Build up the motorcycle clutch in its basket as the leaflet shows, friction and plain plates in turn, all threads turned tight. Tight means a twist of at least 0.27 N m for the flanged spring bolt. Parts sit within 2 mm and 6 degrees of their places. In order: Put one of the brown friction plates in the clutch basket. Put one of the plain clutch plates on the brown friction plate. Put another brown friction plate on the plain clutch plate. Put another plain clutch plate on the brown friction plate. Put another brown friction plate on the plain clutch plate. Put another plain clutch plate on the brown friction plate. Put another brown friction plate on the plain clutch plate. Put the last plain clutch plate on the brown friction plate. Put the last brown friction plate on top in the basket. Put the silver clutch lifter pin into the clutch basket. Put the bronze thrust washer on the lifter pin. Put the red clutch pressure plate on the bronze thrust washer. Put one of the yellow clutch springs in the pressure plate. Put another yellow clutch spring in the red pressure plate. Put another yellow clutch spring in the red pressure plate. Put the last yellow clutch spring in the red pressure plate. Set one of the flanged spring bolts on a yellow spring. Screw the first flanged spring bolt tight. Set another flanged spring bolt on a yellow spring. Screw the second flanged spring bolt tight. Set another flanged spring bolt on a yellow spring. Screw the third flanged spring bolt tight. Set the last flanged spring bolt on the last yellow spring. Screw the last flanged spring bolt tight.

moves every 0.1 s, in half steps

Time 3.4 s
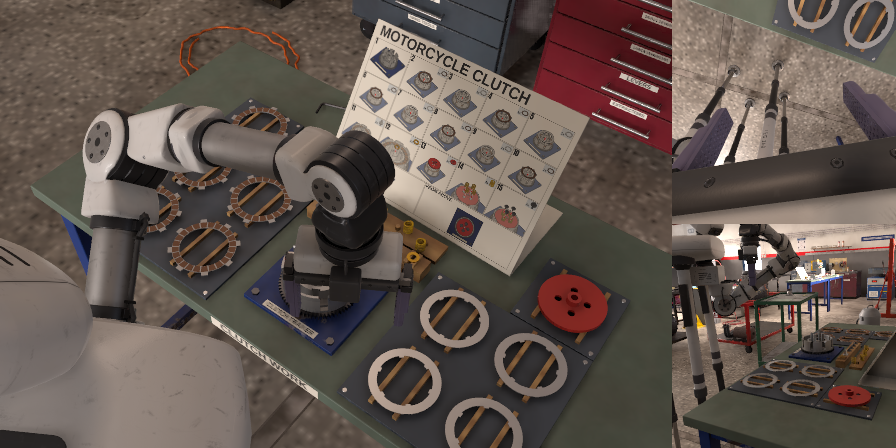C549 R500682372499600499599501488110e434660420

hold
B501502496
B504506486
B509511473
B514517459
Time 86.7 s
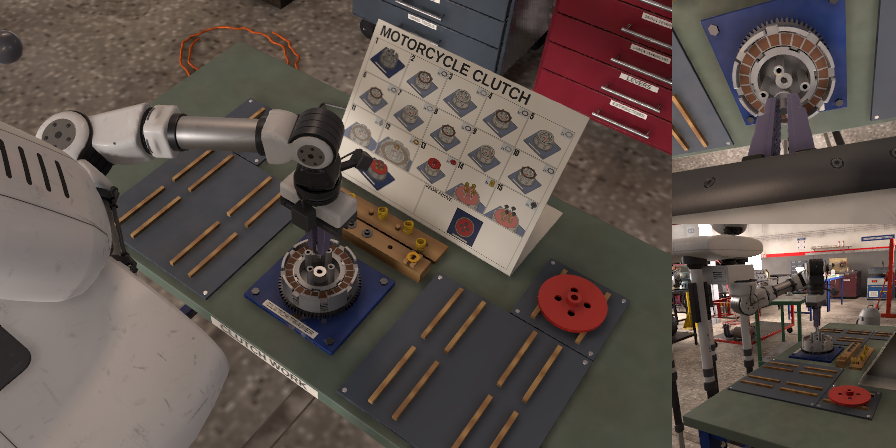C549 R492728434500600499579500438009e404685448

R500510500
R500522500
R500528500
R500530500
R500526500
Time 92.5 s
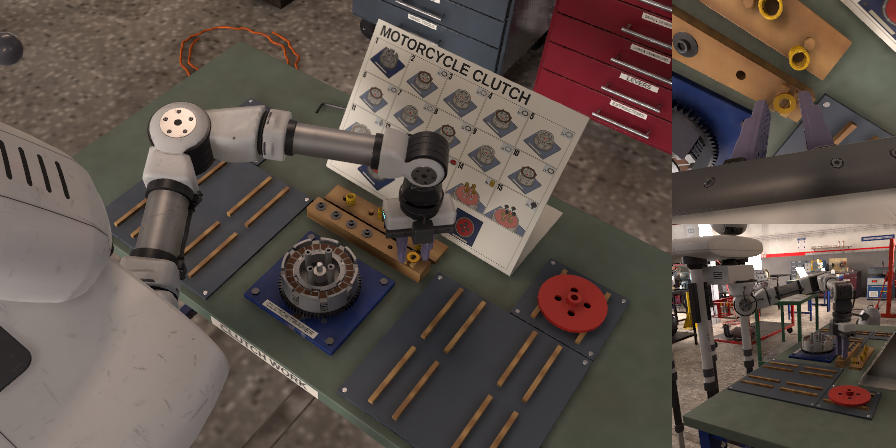C549 R532749446500600499599500511030e442687454

R500502500
R500500500500500500470
hold
hold
hold
hold
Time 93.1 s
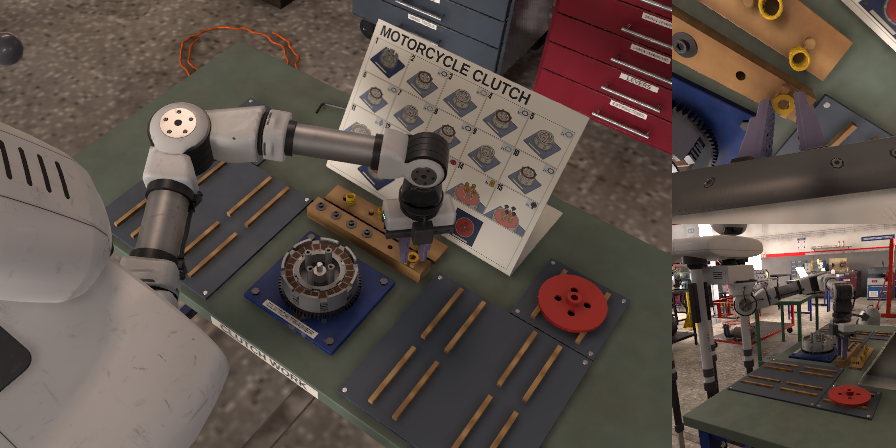C549 R532749446500600499599500511021e442687454

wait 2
R500496500
R500492500
R500482500
R498470501
R487454497
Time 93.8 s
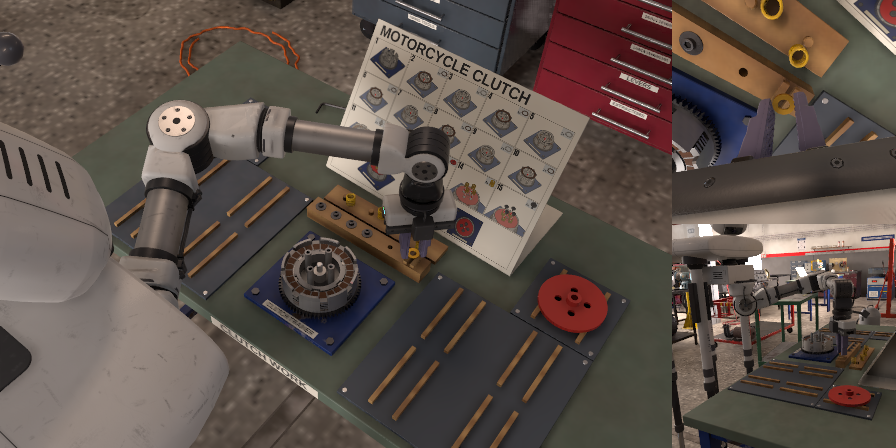C549 R532745446500600499599500511021e442685453

R470442490
R443438484
R418444476
R401468474
R398494471
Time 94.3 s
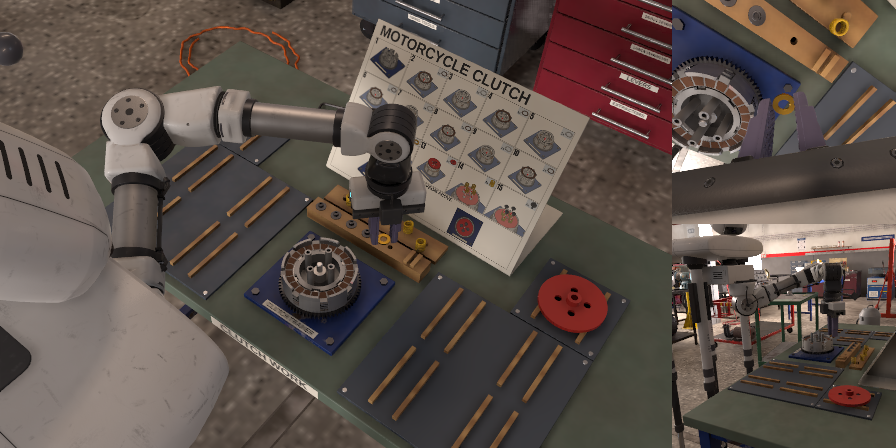C549 R515732441500600500599500511021e426678451

R403508473
R416510476
R431508479
R447506484
R463504490
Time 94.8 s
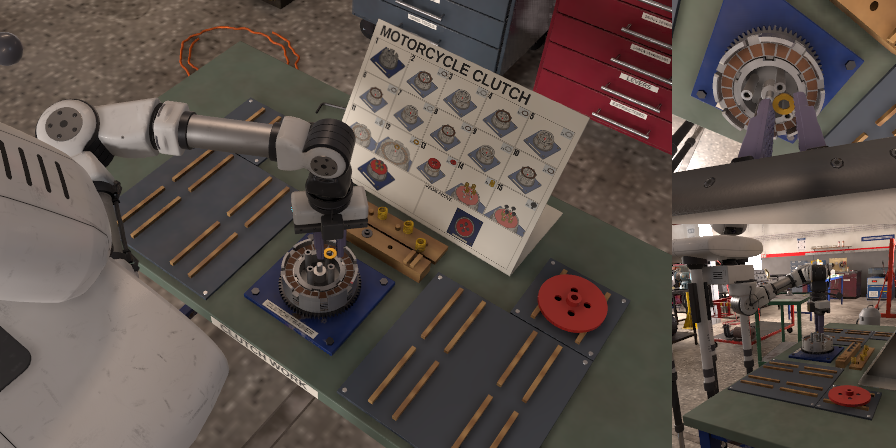C549 R495734435500600499599500511021e405679446

R477502494
R487502497
hold
hold
hold
R500506500e499494498
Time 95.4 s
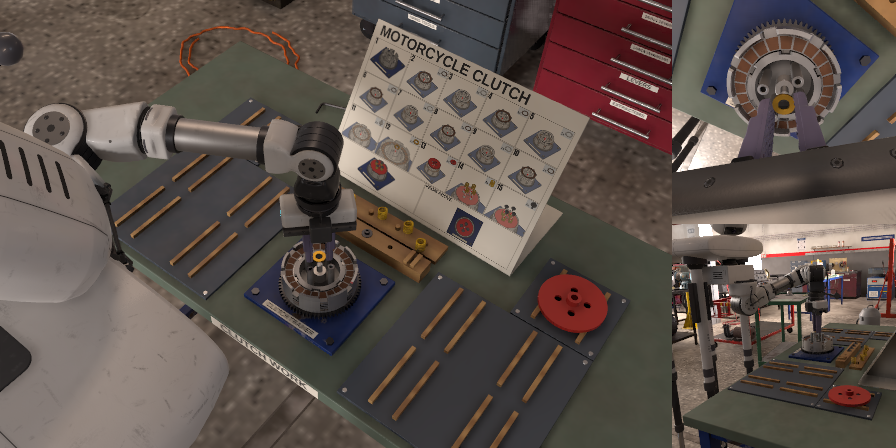C549 R492734434500600499599500511021e402680445

R500514500
R500516500
R500516500
R500512500
hold
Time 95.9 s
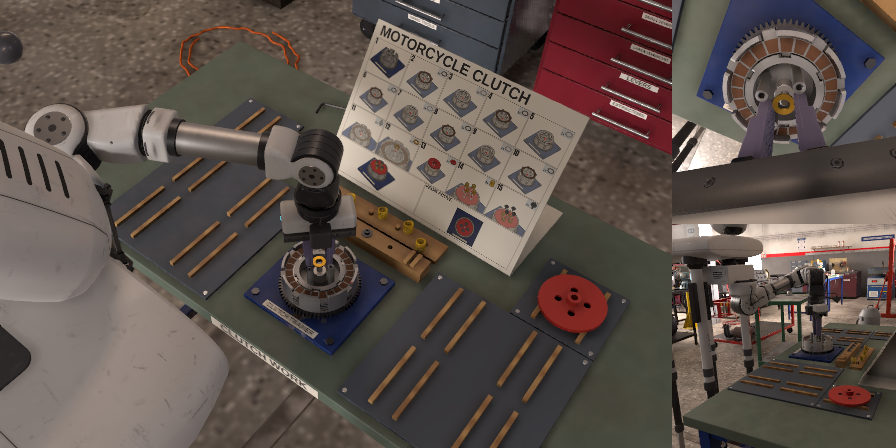C549 R492738434500600499599500511021e402680445

R500502500
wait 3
R500502500
R502504499
R502506499
R500508500
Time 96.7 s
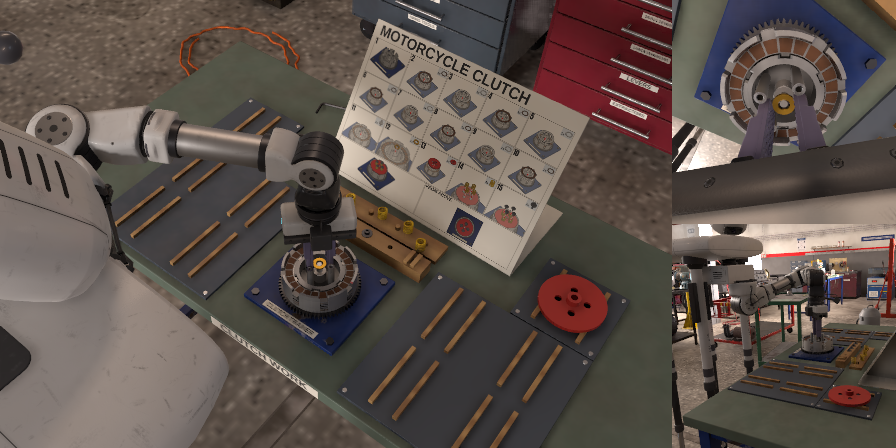C549 R492739434500600499599500511021e402680445

R500510500
R500514500
R500516500
R500516500
R500512500
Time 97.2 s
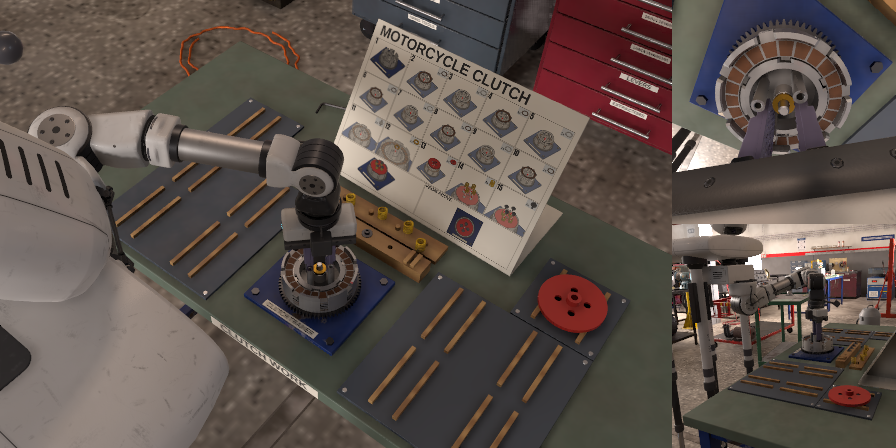C549 R492742434500600499599500511021e403682446

R500506500
R500504500
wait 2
R500504500500500500510
R500504500500500500506
hold
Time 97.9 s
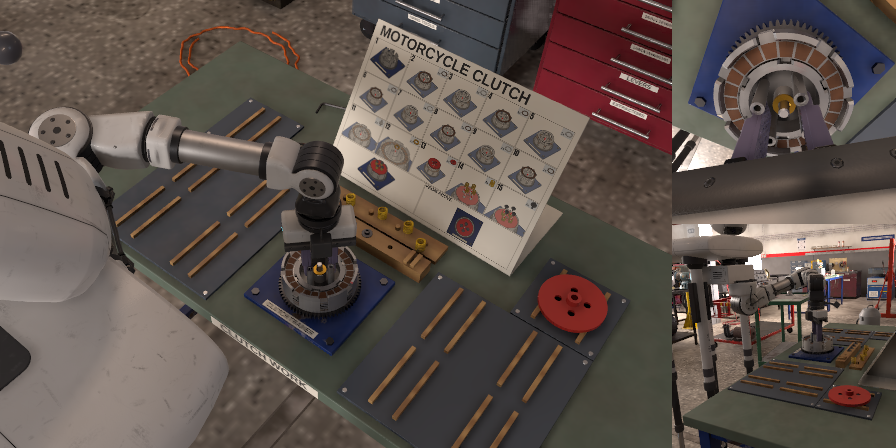C549 R492743434500600499599500511031e403682446

hold
R500486500
R500462500
R500444500
R500438500
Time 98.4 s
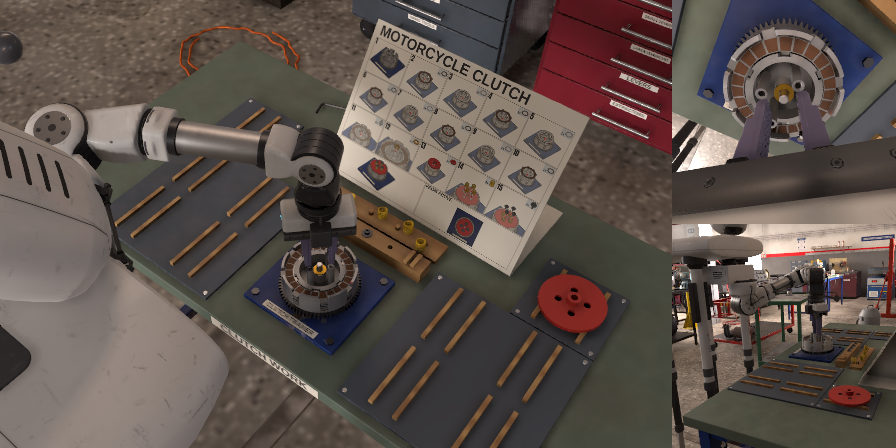C549 R492735434500600499599500511027e402680445

R514452497500498500509
R539476489500496500500
R570496482500494500500
R591502476500490500500e598502529
R603504472500488500500e613518532
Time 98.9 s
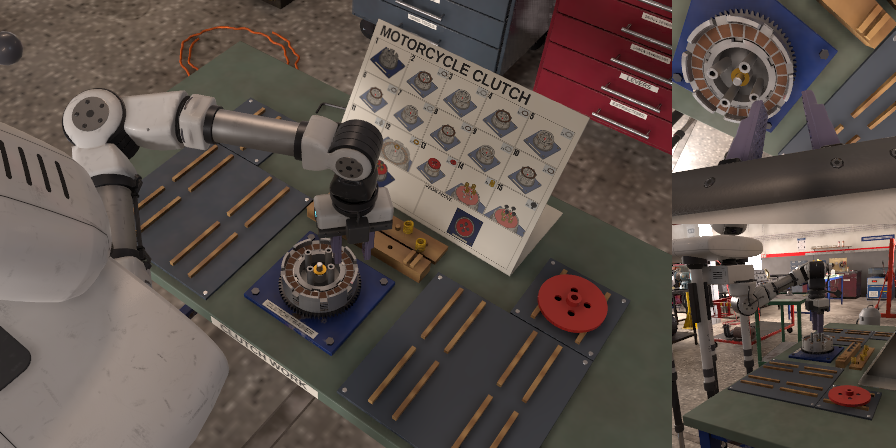C549 R507730430500600499599501517036e416676448

R606510471499490498500
R606512471499490498500
R604514470500490500500
R604516470502490499500
R604516471502490499500
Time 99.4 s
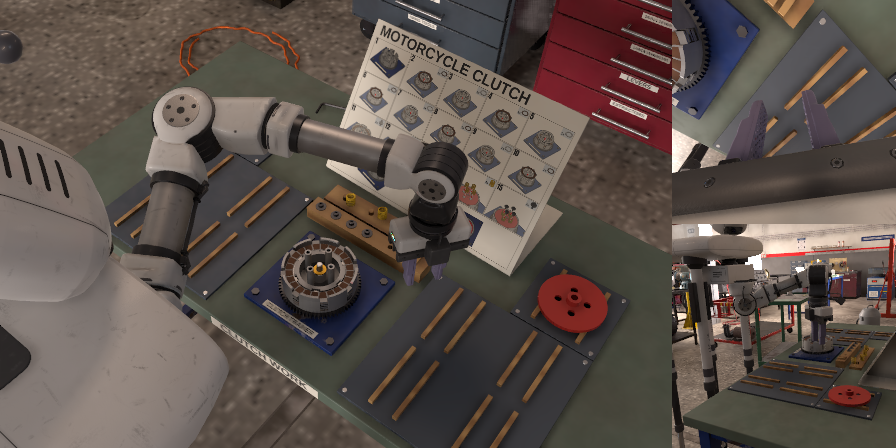C549 R535734422499600499597501526036e447677450

R604516471501488497500
R604516471499488498500
R606516475499490498500
R607514481502490499500
R606512496502490499500
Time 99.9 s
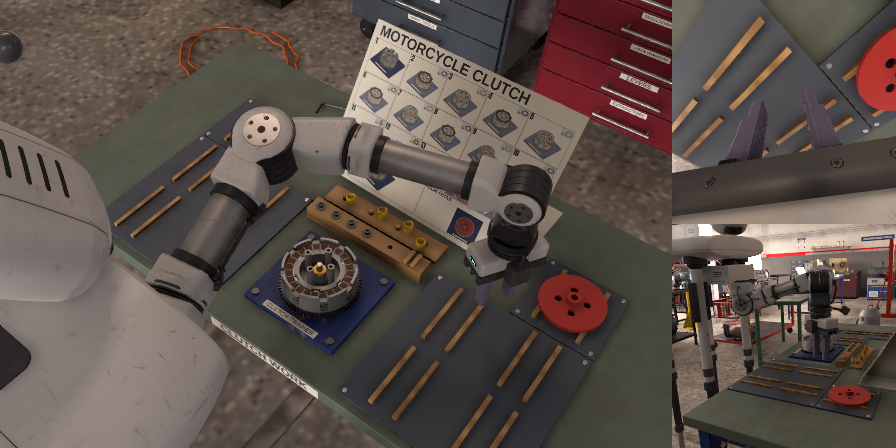C549 R563738416499600499593501536036e474680443

R605510512502490499500
R604508523501490497500
R604508528501488497500
R600510528502488499500
R590518526500490500500
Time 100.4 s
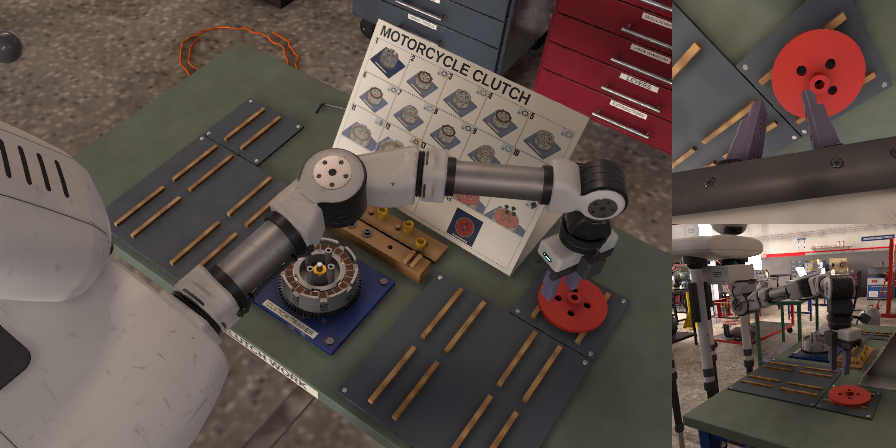C549 R590740422499600499589501545036e498686428

R567526522502494499500
R537530515502496499500
R513524509501498497500
R503514505501498497500
hold
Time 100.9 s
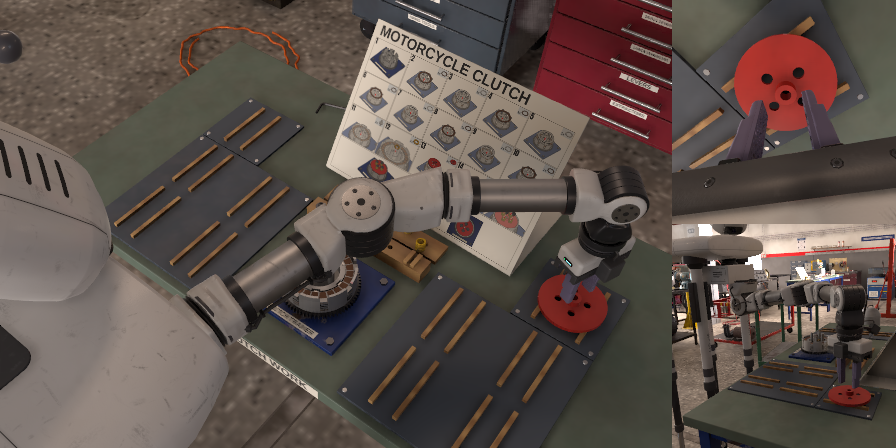C549 R597745424500600499588501548036e507692419

hold
hold
R501510502500502500500
R502522504500506500500
R502528504
R501524502500504500500
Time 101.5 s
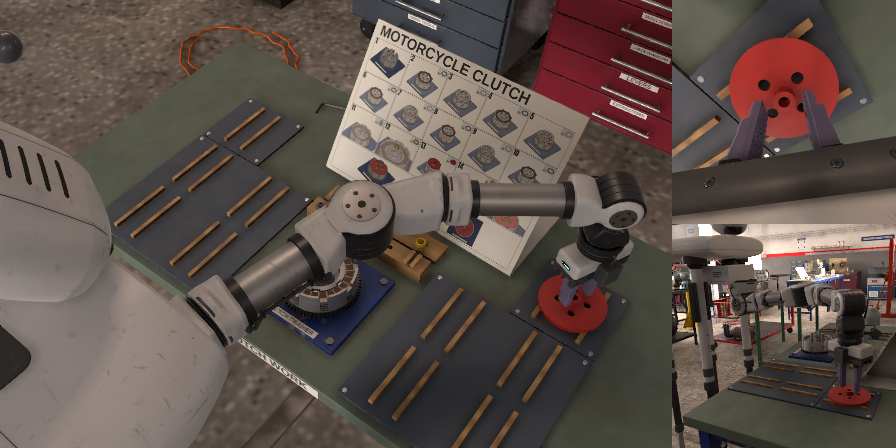C549 R597749425500600499589500546036e507693420

R500518500
R500512500
R500506500
hold
R500500500500500500464
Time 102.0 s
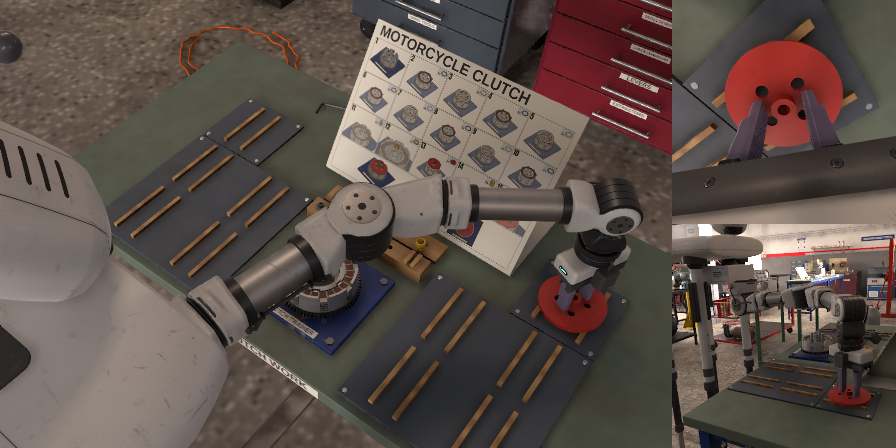C549 R597752425500600499589500545036e507695420

hold
hold
hold
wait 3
R499496498
R499488498
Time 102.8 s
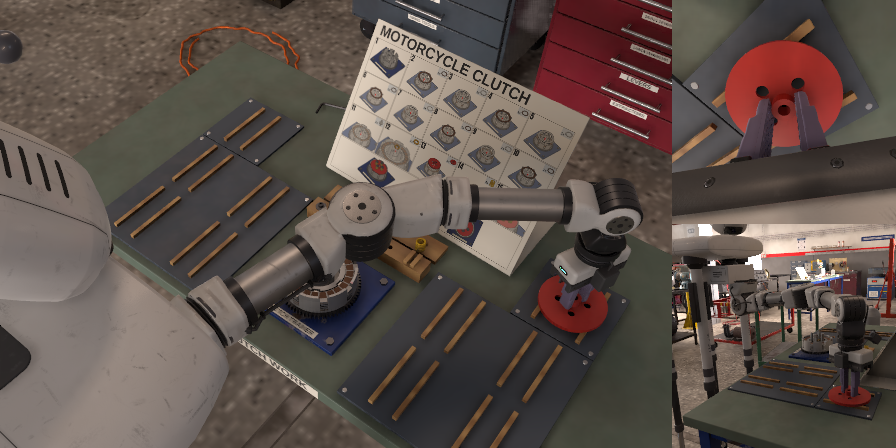C549 R597752425500600499590500545022e507695420

R500474500
R497462499
R481458494500502500500
R459458490500504500500
R432464485500508500500
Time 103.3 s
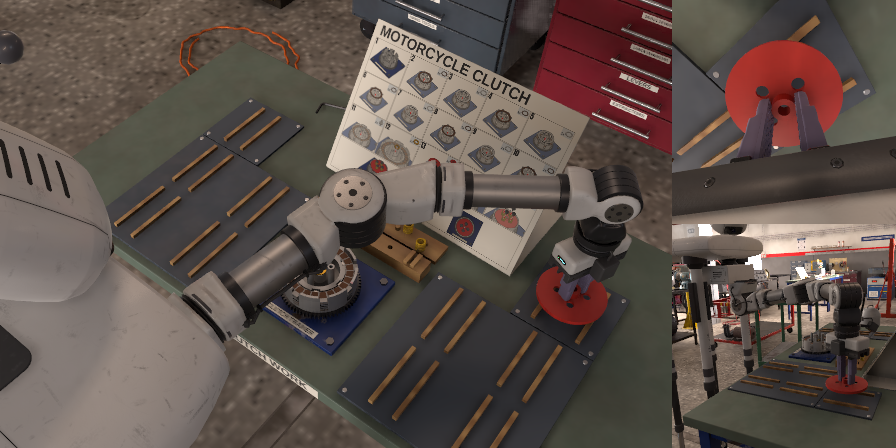C549 R593743423500600499590500543022e503689424

R412472477500510500500
R399476473498510501500
R397476474498508501500
R395476479498508501500
R395478488498510501500
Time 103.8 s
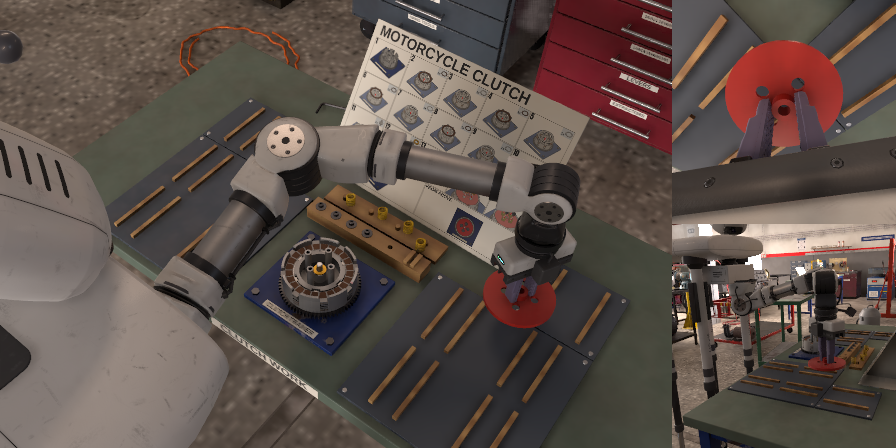C549 R568737417501600500593499536022e480681440

R394478504498510501500
R396478517499510503500
R396480526499510503500
R396480530498510501500
R396480530498510501500
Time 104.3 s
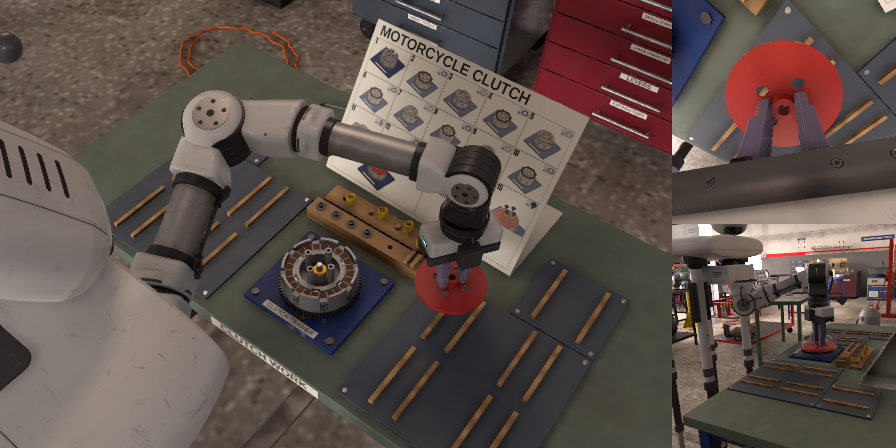C549 R540731421501600499596500527022e454676449

R396480530499510503500
R396486529501510502500
R396494529500510500500
R396502529498508501500
R402506528498508501500
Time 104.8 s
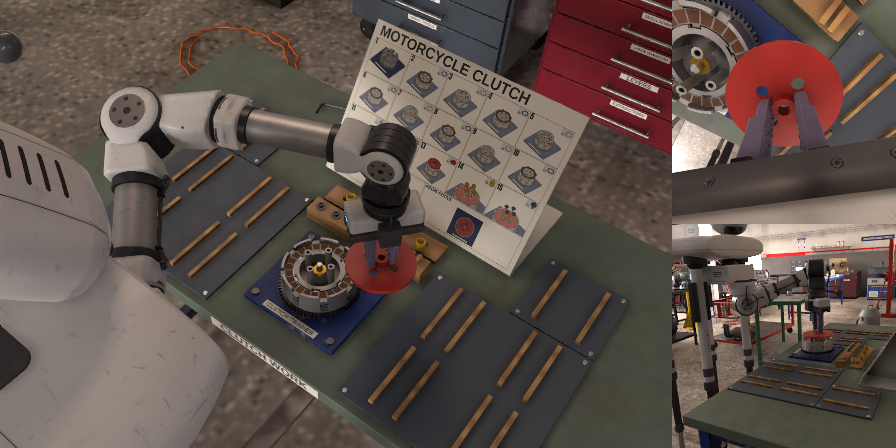C549 R513729429500600499598500518022e426677451

R413506524498508501500
R423506521501508502500
R438506518501506502500
R451504514500504500500
R467502510
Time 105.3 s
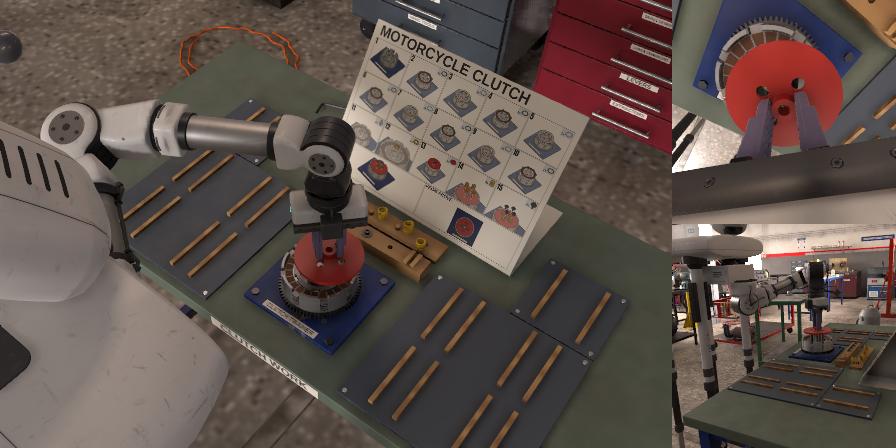C549 R495731434500600499599500512022e406682447

R478502505498502501500
hold
hold
hold
R499508503
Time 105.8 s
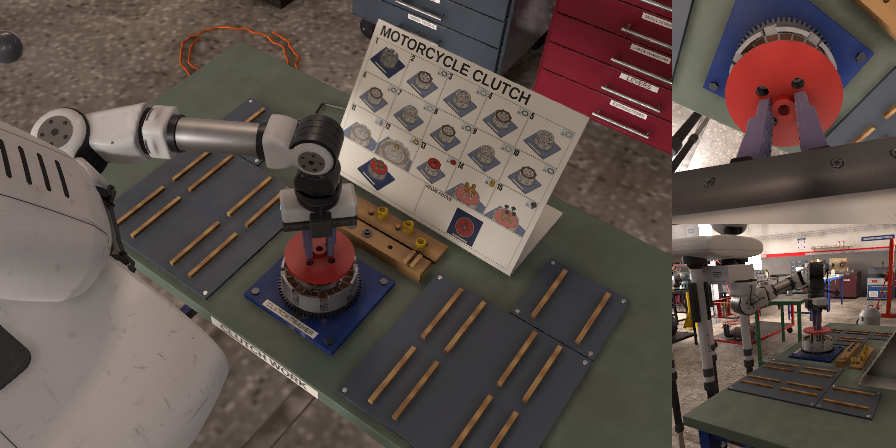C549 R492731434500600499599500512022e403683447

R499516503503500501500
R499516503
R500510500
R500510500
R500514500
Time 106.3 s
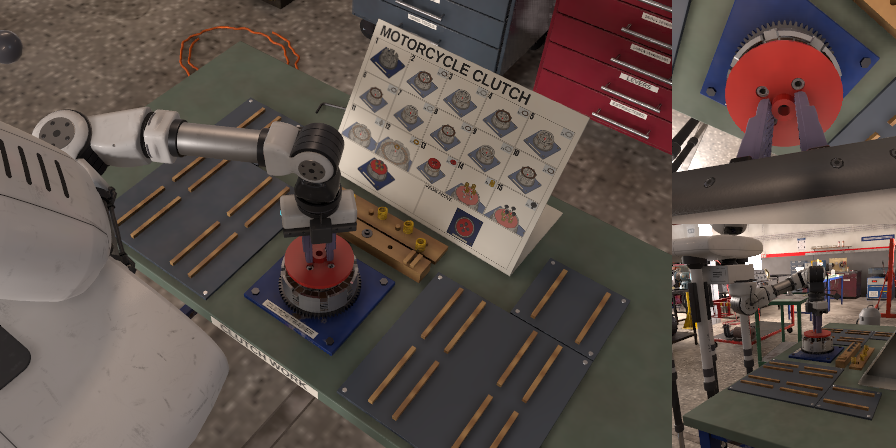C549 R492735435500600500599500512022e403684447

R500518500
R500522500
R500522500
R500518500
R500512500
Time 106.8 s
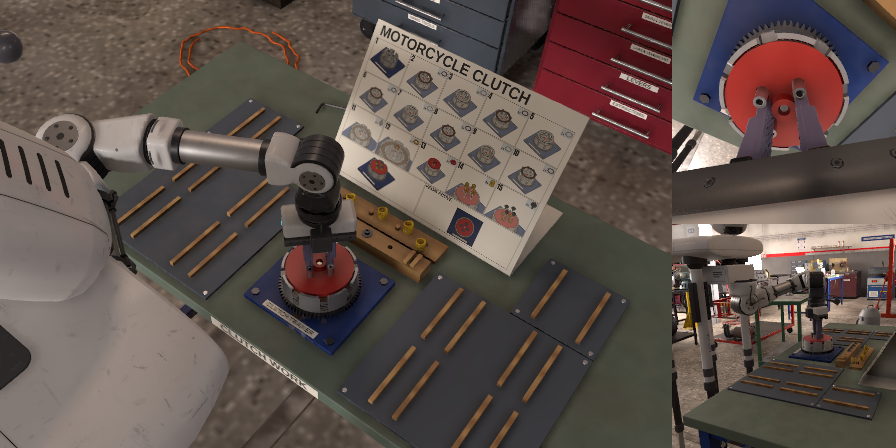C549 R492740435500600500599500512022e403687447

R500506500
R500502500
hold
hold
R500502500500500500510
R500502500500500500506
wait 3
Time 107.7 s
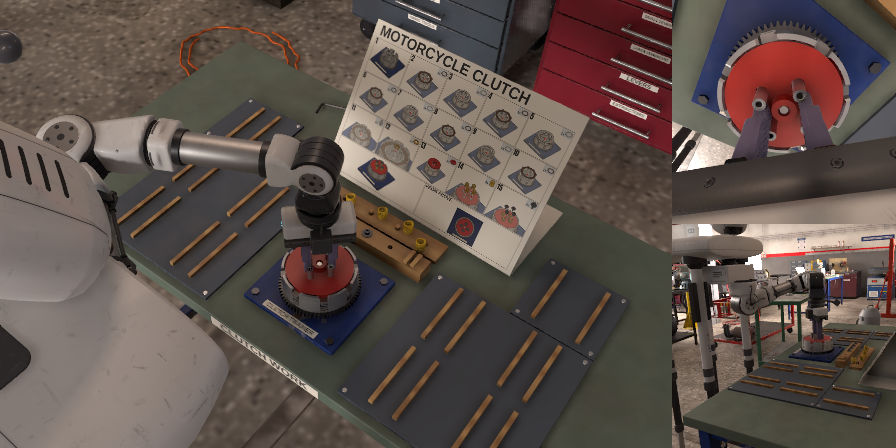C549 R492741435500600500599500512028e403687448

hold
R500488500
R500470500
R500456500
R500450500
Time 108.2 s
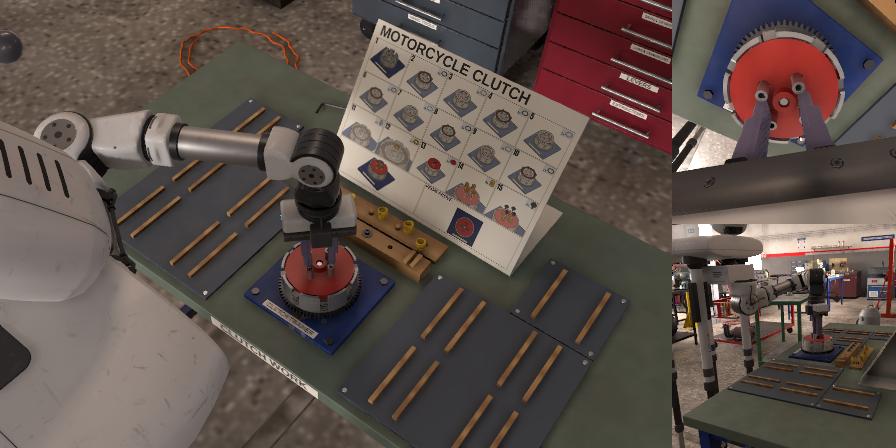C549 R492736435500600500599500512028e403685447

R507460510500506500500
R523480531500516500500
R537496551498526501500
R545502562498532501500
R549506565500534500500
